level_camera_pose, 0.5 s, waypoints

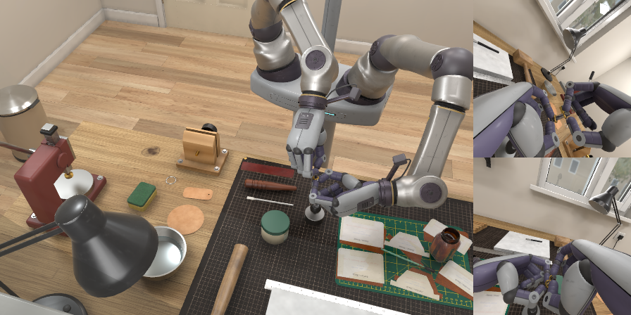R 164 733 665, 20 94 -26, -56 -11 -82, 0, tips 17 37 113, 24 61 114, 5 33 88, -11 29 79. L 160 756 671, -74 9 67, 65 -17 74, 0, tips 16 -40 114, 24 -60 115, 6 -32 79, -11 -28 71. Camera 900, -1 71 70, 100 2 0
R541683416520594474444489418000t500500500i500500500m500500500r500500500 L540689418426509567565483574000t500500500i500500500m500500500r500500500

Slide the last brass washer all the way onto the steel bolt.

R541687416520594474444489418000t500501499i500496498 Lt501493493i499507496m500499500
